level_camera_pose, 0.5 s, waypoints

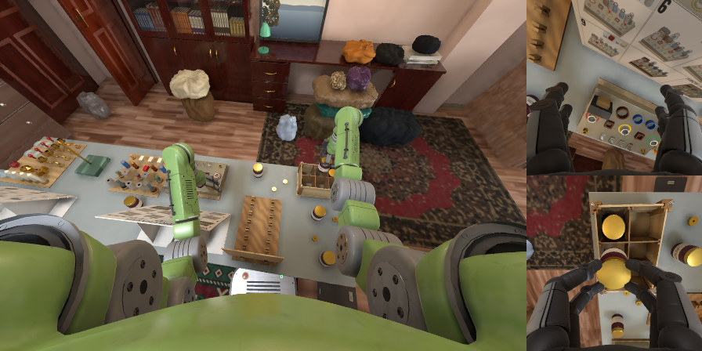R 311 689 510, 0 100 0, -12 0 -99, 31, tips 19 -24 146, 18 23 146, -18 22 145, -18 -23 146. L -276 707 353, 0 100 0, -95 0 -31, 126, tips 18 74 147, 18 -74 147, -18 -74 147, -18 74 147. Base. Camera 874, 0 85 52, 100 0 0
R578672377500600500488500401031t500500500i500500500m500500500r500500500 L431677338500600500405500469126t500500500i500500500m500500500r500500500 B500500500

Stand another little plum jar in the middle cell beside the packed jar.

R577681377500600500488500401016t500518493i501473489m501477491r501525490
